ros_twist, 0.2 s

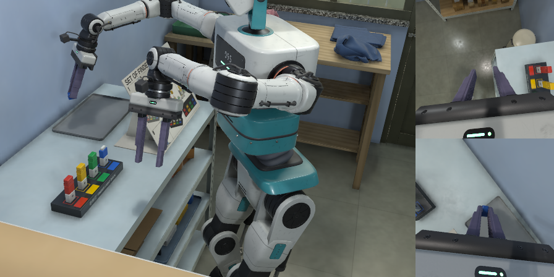R 542 -450 175, 34 3 -94, 10 -99 1, 16. L 427 167 251, 21 27 -94, 79 -62 0, 46. Base. Camera 708 1246 962, -33 -80 -50, -93 35 4

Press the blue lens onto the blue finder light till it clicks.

right_twist: {linear: {x: -0.013, y: 0.249, z: 0.000}, angular: {x: 0.01, y: -0.02, z: 0.88}}
right_gripper: {position: 0.008}
left_twist: {linear: {x: 0.000, y: 0.000, z: 0.000}, angular: {x: 0.00, y: 0.00, z: 0.00}}
left_gripper: {position: 0.046}
cmd_vel: {linear: {x: 0.000, y: 0.000}, angular: {z: 0.00}}
